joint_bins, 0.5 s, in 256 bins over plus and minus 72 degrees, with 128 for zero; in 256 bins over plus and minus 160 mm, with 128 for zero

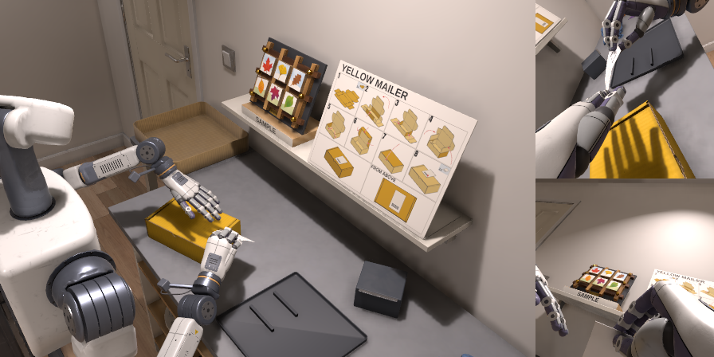R joints -10 12 -28 120 -19 3 33, 467 10 995, 75 59 -31, 32 9 94, 0, tips 15 40 123, 20 51 125, 4 51 125, -12 51 121, -28 49 110. L joints 22 50 -20 116 81 -75 -32, 463 208 941, 4 -8 -100, -39 92 -9, 30, tips 55 -104 75, 27 -144 97, 4 -153 102, -18 -145 97, -40 -123 85. Torso joints 720. Base. Camera -47 -859 1899, 49 65 -58, 79 -61 -1

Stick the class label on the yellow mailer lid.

128 128 128 128 128 128 128 1 128 128 128 128 128 128 128 128 128 128 128 128 128 128 128 128 128 128 129 127 128 129 78 128 128 128 128 128 128 128 128 128 128 128 128 128 128 128 128 131 232 128
